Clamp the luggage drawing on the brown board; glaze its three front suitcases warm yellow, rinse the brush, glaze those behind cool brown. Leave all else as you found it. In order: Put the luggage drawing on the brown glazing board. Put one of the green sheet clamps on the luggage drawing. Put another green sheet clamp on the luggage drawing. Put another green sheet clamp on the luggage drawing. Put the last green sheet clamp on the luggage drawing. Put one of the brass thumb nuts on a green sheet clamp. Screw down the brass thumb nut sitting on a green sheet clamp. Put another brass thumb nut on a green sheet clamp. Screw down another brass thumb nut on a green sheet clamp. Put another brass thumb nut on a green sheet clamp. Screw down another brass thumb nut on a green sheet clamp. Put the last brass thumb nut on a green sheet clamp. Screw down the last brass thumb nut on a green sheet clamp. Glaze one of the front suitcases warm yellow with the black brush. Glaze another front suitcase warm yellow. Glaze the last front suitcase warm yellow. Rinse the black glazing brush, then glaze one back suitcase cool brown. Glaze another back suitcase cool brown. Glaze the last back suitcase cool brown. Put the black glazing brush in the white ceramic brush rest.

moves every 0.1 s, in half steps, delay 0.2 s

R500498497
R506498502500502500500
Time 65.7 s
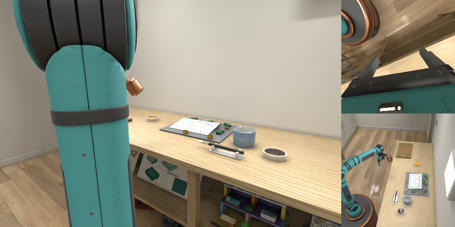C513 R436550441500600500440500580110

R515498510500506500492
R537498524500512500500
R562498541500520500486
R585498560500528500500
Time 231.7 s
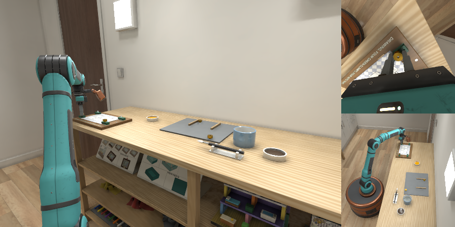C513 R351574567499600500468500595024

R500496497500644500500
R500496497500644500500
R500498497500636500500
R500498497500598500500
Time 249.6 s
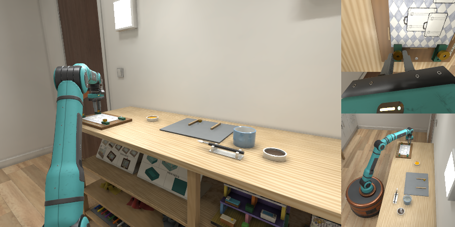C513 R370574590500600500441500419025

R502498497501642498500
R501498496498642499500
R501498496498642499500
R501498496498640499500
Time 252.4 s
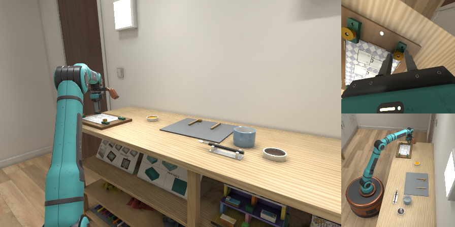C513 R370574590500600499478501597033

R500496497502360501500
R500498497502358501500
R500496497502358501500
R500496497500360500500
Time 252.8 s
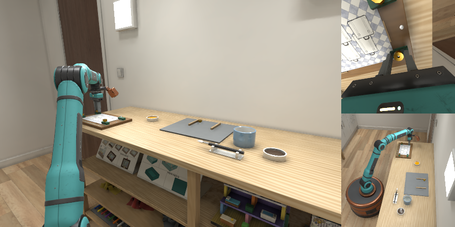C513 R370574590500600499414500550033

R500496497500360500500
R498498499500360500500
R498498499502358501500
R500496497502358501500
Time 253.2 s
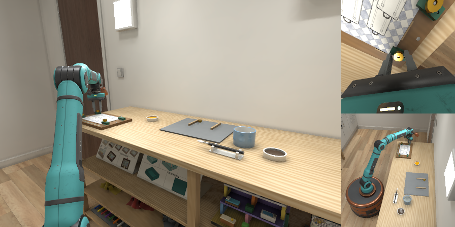C513 R370574590500600499402500481033

R500496497502360501500
R500496497499360502500
R500498497499360502500
R501498498498358499500
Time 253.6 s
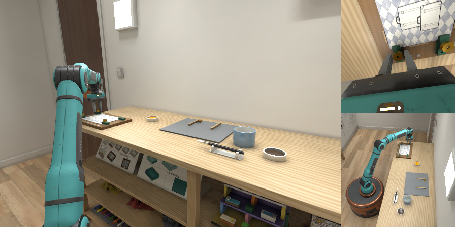C513 R370574590500600501448501415033

R501496498500358500500
R500496497500360500500
R500496497500360500500
R500496497498360499500
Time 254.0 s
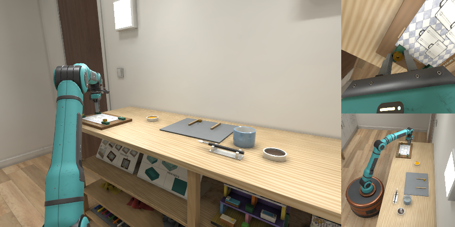C513 R370574590500600500527500404033

R500496497498358499500
R498496499498366499500
R500496497500404500500
R500496497
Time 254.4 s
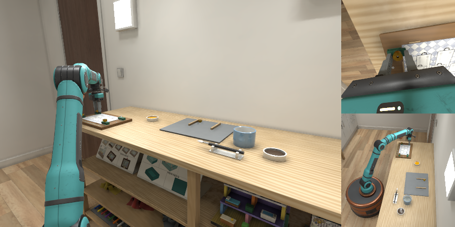C513 R370574590500600500593500463033

hold
R500498497500498500467
hold
R500496497500500500500
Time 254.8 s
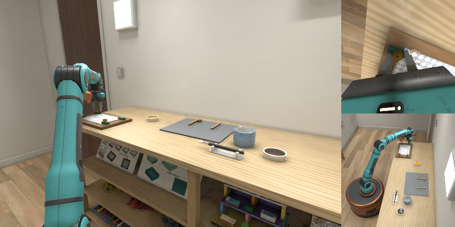C513 R370574590500600500600500495033

hold
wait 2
R500496497500546500500
R500496497500592500500
R500496497500628500500
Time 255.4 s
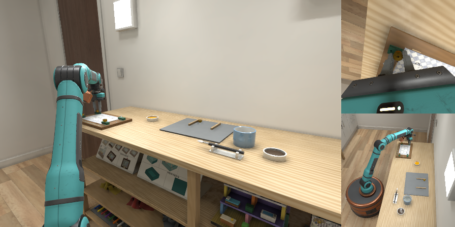C513 R370574590500600500600500495025

R500496497500638500500
R501496498500640500500
R501496498500640500500
R501496498500640500500
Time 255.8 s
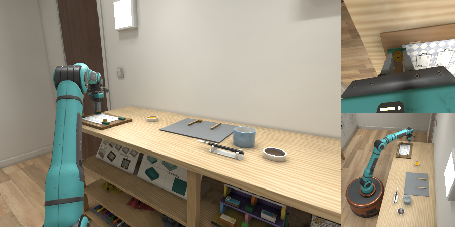C513 R370574590500600500572500431025

R502496497500642500500
R502496497501642498500
R501496496501642498500
R501496496501642498500
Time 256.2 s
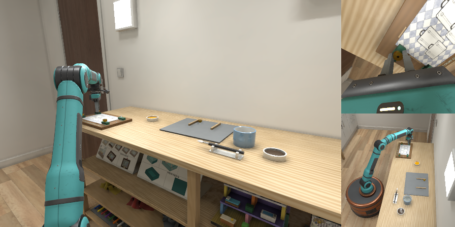C513 R370574590500600500509500400025

R501496496501642498500
R501496496500642500500
R501496496500640500500
R501496496500640500500
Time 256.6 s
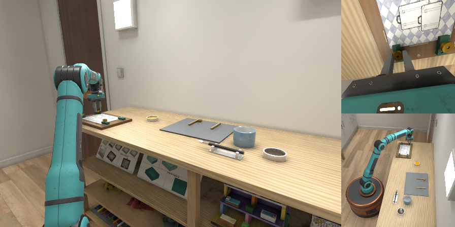C513 R370574590500600500426500433025

R501496496500640497500
R501496496498642499500
R501496496498642499500
R501496496498642499500
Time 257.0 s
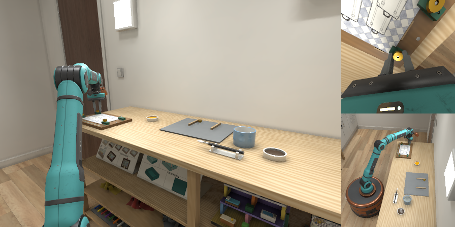C513 R370574590499600500400499509025

R501496496498642499500
R501496496498642499500
R501496496498642499500
R501496496498640499500
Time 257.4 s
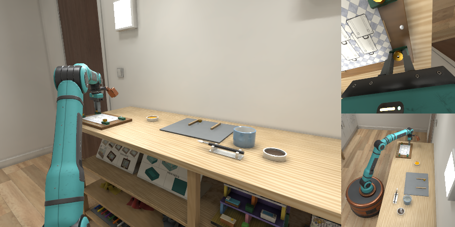C513 R370574590499600500439499579025

R500496497498640499500
R500496497498640499500
R500496497498642499500
R500496497500642500500
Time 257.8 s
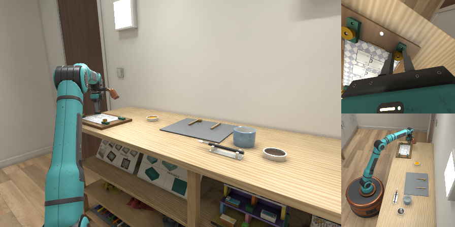C513 R370574590500600501506499600025

R500496497500634500510
R500496497500594500508
R500496497500550500500
hold
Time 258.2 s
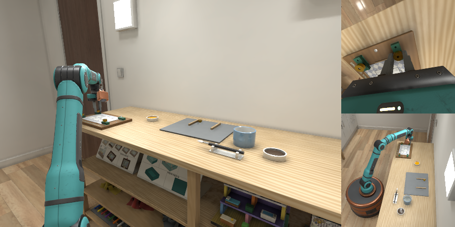C513 R370574590500600500582500557034

R500498497499496502500
R500498497499454502500
R500496497500410500500
R500496497500376500500
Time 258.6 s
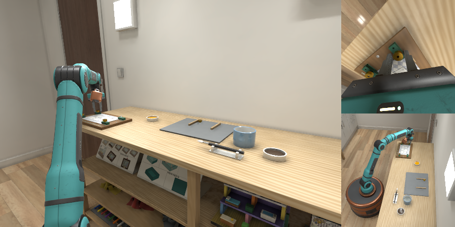C513 R370574590500600500588500547033

R500496497500364500500
R500496497500360500500
R500498497502360501500
R500496497502358501500
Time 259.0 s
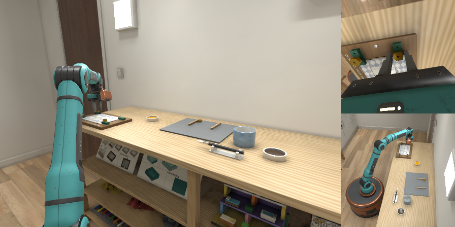C513 R370574590500600499539501592033

R500496497502358501500
R500496497501358498500
R500496497501360498500
R500496497502360501500
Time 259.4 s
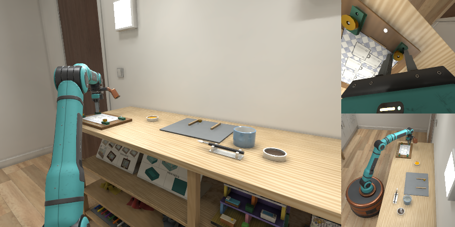C513 R370574590500600499458500591033

R500496497502360501500
R500498497502360501500
R500498497500358500500
R500496497500358500500
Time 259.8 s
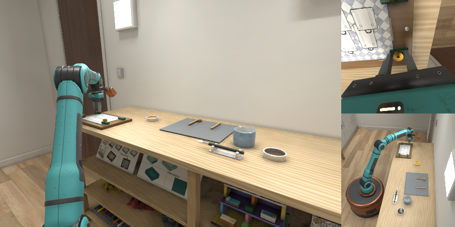C513 R370574590500600500405500531033

R500496497500358500500
R500496497500360500500
R500496497499360502500
R500496497499360502500
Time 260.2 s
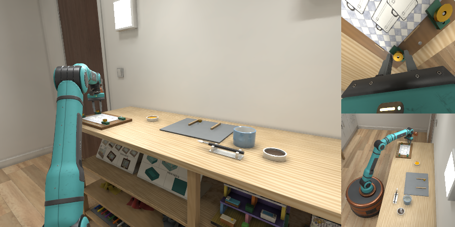C513 R370574590501600500413501451033

R501496498499360502500
R500496497500360500500
R500496497500358500500
R500498497500358500500
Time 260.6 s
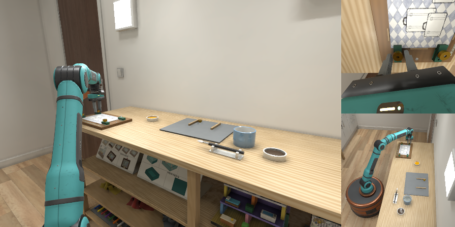C513 R370574590500600500476500403033

R500498497499358502500
R500498497499360502500
R500496497498360499500
R500496497500360500500
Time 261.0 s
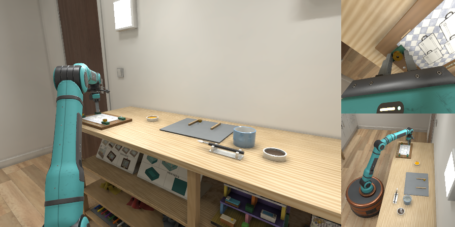C513 R370574590500600500555500416033

R498496499500366500500
R500496497500404500500
hold
R500498497
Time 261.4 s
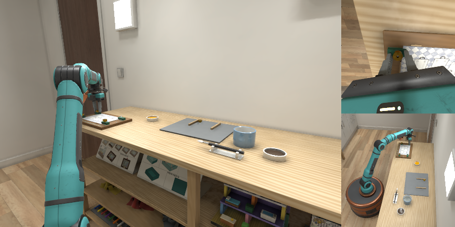C513 R370574590500600500596501472033

R500498497498496499467
hold
hold
hold
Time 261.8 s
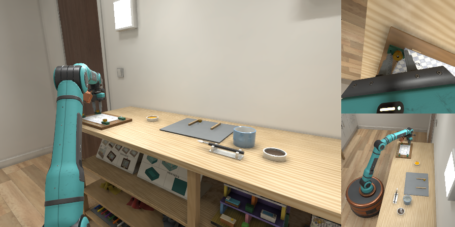C513 R370574590500600500600500495025

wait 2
R500496497501546498500
R501496498501592498500
R501496498501628498500
R501496498500638500500
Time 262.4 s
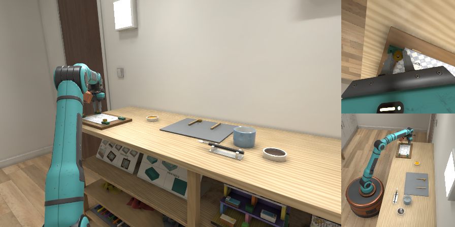C513 R370574590500600500600500490025

R501496498500640500500
R501496498501642498500
R501496498501642498500
R502496497501642498500
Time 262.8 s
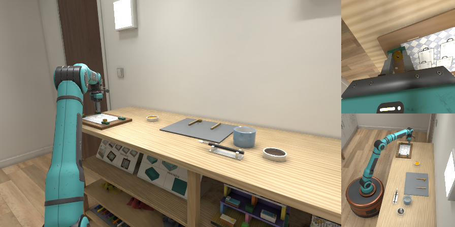C513 R370574590500600499557500418025

R502496497501640498500
R502496497501640498500
R502496497501642498500
R501496496501642498500
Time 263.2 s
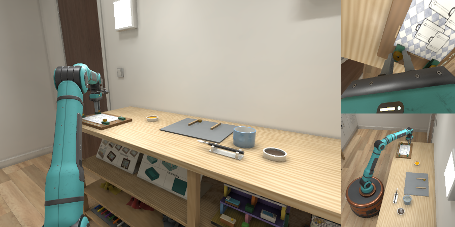C513 R370574590500600499478499402025

R501496496501642498500
R501496496501640498500
R501496496501640498500
R500496497501640498500
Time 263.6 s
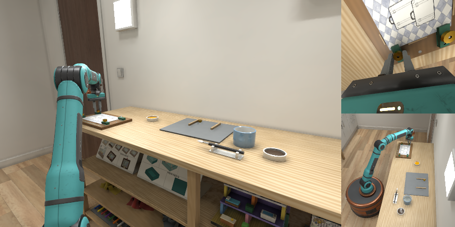C513 R370574590500600500413500450025

R501496498500642500500
R501496498500642500500
R501496498500642500500
R501496498498640499500
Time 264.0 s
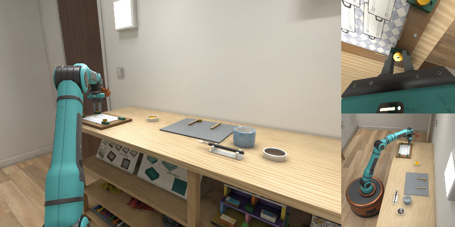C513 R370574590500600500402500519024

R501496498498640499500
R500496497498640499500
R501496496498642499500
R501496496498642499500
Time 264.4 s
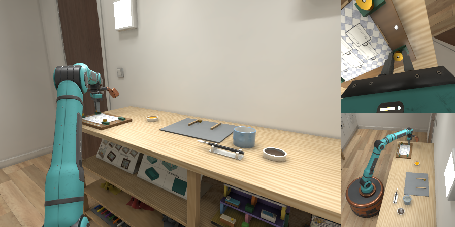C513 R370574590499600500447500585024

R502496497498642499500
R502496497498640499500
R501496496498640499500
R501496496498634499510
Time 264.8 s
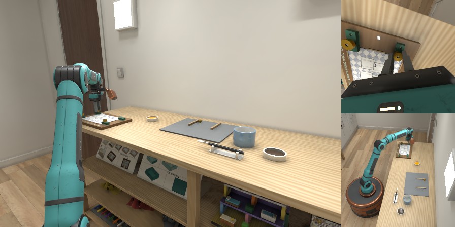C513 R370574590500600500536500593023

R501496496500596500500
R501496496500552500500
R500498497
R500498497500496500500
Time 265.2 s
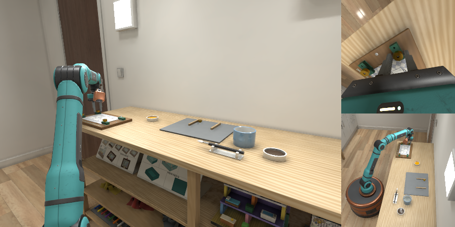C513 R370574590500600500586500552034

R500498497500454500500
R500496497500410500500
R500496497500378500500
R500496497500364500500
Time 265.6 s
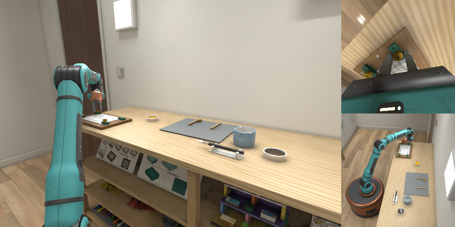C513 R370574590500600500583500556034

R500498497500362500500
R500496497500360500500
R500496497500360500500
R500496497501360498500
